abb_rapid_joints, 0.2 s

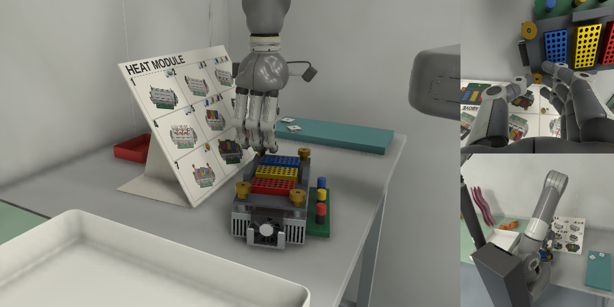R joints 12 34 34 128 -49 33 -67, 449 132 107, 0 0 -100, -39 92 0, 16, tips 0 -20 176, 30 17 178, 0 19 178, -30 17 178. Torso joints 846. Base. Camera -67 699 361, 69 -64 -35, -68 -73 0
MoveAbsJ [11.6,34.1,33.9,128.1,-49.0,33.4,-67.2], vmax, fine, tool0;
g_MoveTo 16.4;
Set_thumb [0.0,-20.5,175.9];
Set_index [30.3,17.2,178.0];
Set_middle [0.0,19.2,178.4];
Set_ring [-30.3,17.1,178.0];
Set_torso [846.2];
Set_base [0.0,0.0,0.0];

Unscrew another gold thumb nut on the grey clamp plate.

MoveAbsJ [15.7,36.2,38.6,128.0,-55.6,35.4,-90.6], vmax, fine, tool0;
g_MoveTo 1.8;
Set_thumb [0.0,-17.7,175.4];
Set_index [30.3,17.4,178.1];
Set_middle [0.0,11.7,175.8];
Set_ring [-30.3,17.4,178.1];
